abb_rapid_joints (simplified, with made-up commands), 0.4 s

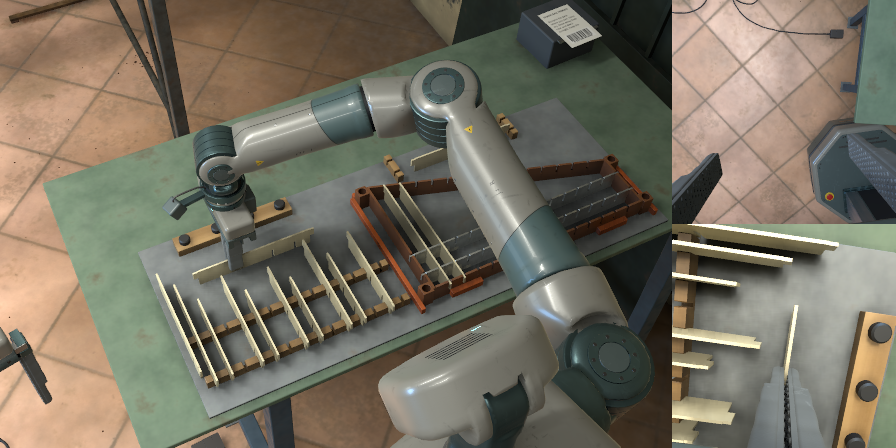R joints 101 20 -108 86 -79 76 -15, 660 -79 36, 0 1 -100, 98 -21 0, 2. L joints 129 61 -109 112 -67 97 -130, 505 365 238, 0 0 -100, 0 -100 0, 128. Torso joints 629. Base. Camera -139 324 1257, 49 -38 -79, -61 -79 0
T_ROB_R: MoveAbsJ [100.6,20.3,-108.3,86.1,-78.6,76.0,-15.2], v10, fine, tool0;
T_ROB_R: g_MoveTo 2.1;
T_ROB_L: MoveAbsJ [128.8,60.6,-109.3,111.9,-67.4,97.0,-130.4], v10, fine, tool0;
T_ROB_L: g_MoveTo 128.0;
Set_torso [629.4];
Set_base [0.0,0.0,0.0];

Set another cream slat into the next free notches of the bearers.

T_ROB_R: MoveAbsJ [101.8,20.5,-107.7,86.2,-77.6,77.2,-15.4], v20, fine, tool0;
T_ROB_R: g_MoveTo 0.0;
Set_base [0.0,-0.1,0.0];
